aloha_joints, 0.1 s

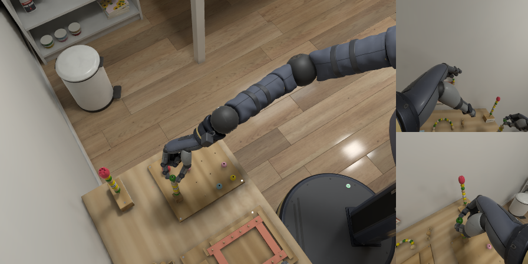R joints 49 13 -49 77 25 -52 80, 699 21 203, 20 66 -72, 96 -29 0, 7, tips 16 30 124, 16 60 126, 7 44 68, -10 41 61, -21 40 55. L joints 1 18 30 143 39 -63 51, 479 311 410, 75 -54 -38, -66 -62 -42, 96, tips 15 12 123, 21 -106 124, 4 -106 125, -13 -107 122, -28 -104 102. Torso joints 790. Base. Camera 595 351 1154, 3 -44 -90, -100 -2 -3
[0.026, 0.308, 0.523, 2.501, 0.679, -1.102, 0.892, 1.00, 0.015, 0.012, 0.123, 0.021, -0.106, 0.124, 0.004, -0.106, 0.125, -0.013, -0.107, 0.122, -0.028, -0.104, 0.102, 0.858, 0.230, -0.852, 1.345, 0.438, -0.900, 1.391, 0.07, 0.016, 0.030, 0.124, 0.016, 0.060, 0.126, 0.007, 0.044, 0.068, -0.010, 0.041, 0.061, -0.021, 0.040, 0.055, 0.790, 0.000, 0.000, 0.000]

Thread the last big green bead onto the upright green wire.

[0.026, 0.308, 0.523, 2.501, 0.679, -1.102, 0.892, 1.00, 0.015, 0.012, 0.123, 0.021, -0.106, 0.124, 0.004, -0.106, 0.125, -0.013, -0.107, 0.122, -0.028, -0.104, 0.102, 0.834, 0.223, -0.855, 1.320, 0.421, -0.862, 1.388, 0.00, 0.017, 0.035, 0.123, 0.016, 0.055, 0.124, 0.007, 0.044, 0.068, -0.010, 0.041, 0.061, -0.021, 0.040, 0.055, 0.790, 0.000, 0.000, 0.000]
